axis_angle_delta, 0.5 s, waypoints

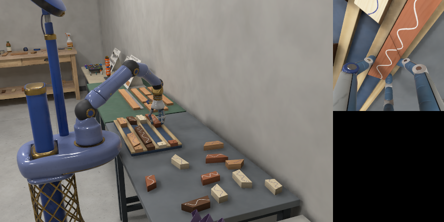R 537 305 51, -2 0 -100, 100 -1 -2, 49, tips 0 -41 151, 24 15 150, -24 15 150. Base. Camera -66 -1655 807, 30 90 -32, 94 -33 -3

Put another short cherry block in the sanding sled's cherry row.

position: -0.1 0.1 0.4; rotation: 0.62 -0.74 0.27 0.1; gripper: 5.5; thumb: 0.0 -0.4 0.0; index: 0.3 0.1 0.0; middle: -0.3 0.1 0.0
base: 0.0 0.0 0.0
